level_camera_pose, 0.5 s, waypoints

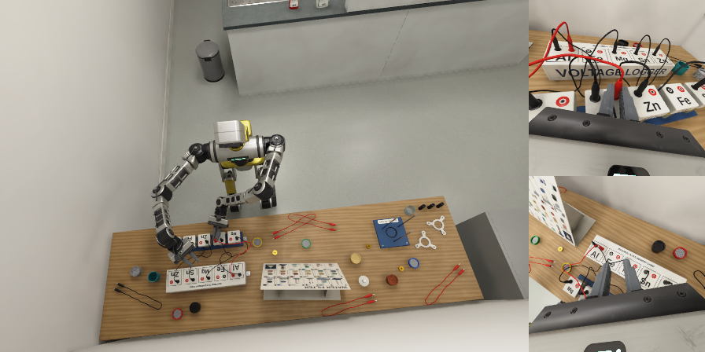R -411 1380 187, 44 79 -43, -70 0 -72, 23. L -359 1574 342, -22 40 -89, -97 0 24, 11. Base. Camera 2467, -5 91 42, 100 5 0
R397845297544579457430500428023 L410894335478540411403500524011 B500500500

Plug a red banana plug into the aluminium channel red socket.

R397845296544579457430500428023 L410896336478541412403500525000
